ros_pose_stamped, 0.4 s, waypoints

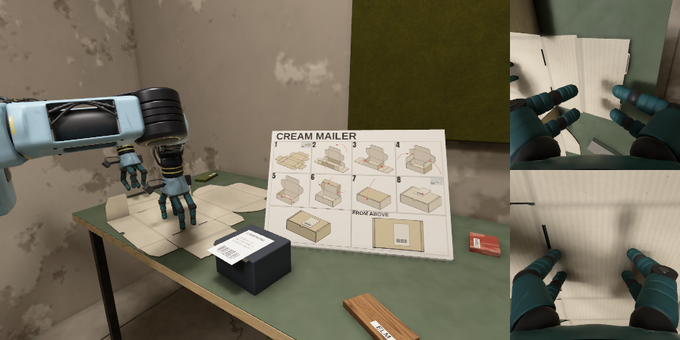R 476 -59 16, 1 1 -100, -1 100 1, 90, tips 19 -54 131, 19 52 131, -19 49 131, -19 -52 131. L 476 239 43, 0 -35 -94, 0 94 -35, 40, tips 19 28 112, 19 -28 112, -19 -28 112, -19 28 112. Base. Camera 90 -826 374, 66 71 -26, 73 -69 -4
right_pose: {position: {x: 0.4763, y: -0.0586, z: 0.0160}, orientation: {x: -0.005, y: 1.000, z: 0.003, w: 0.003}}
right_gripper: {position: 0.0899}
right_thumb: {thumb_x: 0.0186, thumb_y: -0.0542, thumb_z: 0.1308}
right_index: {index_x: 0.0186, index_y: 0.0519, index_z: 0.1311}
right_middle: {middle_x: -0.0186, middle_y: 0.0492, middle_z: 0.1312}
right_ring: {ring_x: -0.0186, ring_y: -0.0523, ring_z: 0.1307}
left_pose: {position: {x: 0.4759, y: 0.2392, z: 0.0428}, orientation: {x: 0.002, y: -0.984, z: 0.179, w: 0.000}}
left_gripper: {position: 0.0396}
left_thumb: {thumb_x: 0.0186, thumb_y: 0.0280, thumb_z: 0.1125}
left_index: {index_x: 0.0186, index_y: -0.0278, index_z: 0.1120}
left_middle: {middle_x: -0.0186, middle_y: -0.0278, middle_z: 0.1120}
left_ring: {ring_x: -0.0186, ring_y: 0.0282, ring_z: 0.1124}
base: {forward: 0.0000, left: 0.0000, turn_left: 0.000}

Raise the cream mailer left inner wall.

right_pose: {position: {x: 0.4760, y: -0.0592, z: 0.0017}, orientation: {x: -0.005, y: 1.000, z: 0.008, w: -0.001}}
right_gripper: {position: 0.0876}
right_thumb: {thumb_x: 0.0185, thumb_y: -0.0512, thumb_z: 0.1314}
right_index: {index_x: 0.0186, index_y: 0.0515, index_z: 0.1313}
right_middle: {middle_x: -0.0186, middle_y: 0.0522, middle_z: 0.1315}
right_ring: {ring_x: -0.0186, ring_y: -0.0512, ring_z: 0.1311}
left_pose: {position: {x: 0.4767, y: 0.2512, z: 0.0029}, orientation: {x: 0.003, y: -0.984, z: 0.176, w: 0.001}}
left_thumb: {thumb_x: 0.0186, thumb_y: 0.0280, thumb_z: 0.1120}
left_index: {index_x: 0.0186, index_y: -0.0285, index_z: 0.1119}
left_middle: {middle_x: -0.0186, middle_y: -0.0285, middle_z: 0.1119}
left_ring: {ring_x: -0.0186, ring_y: 0.0282, ring_z: 0.1125}
base: {forward: 0.0000, left: -0.0001, turn_left: 0.000}
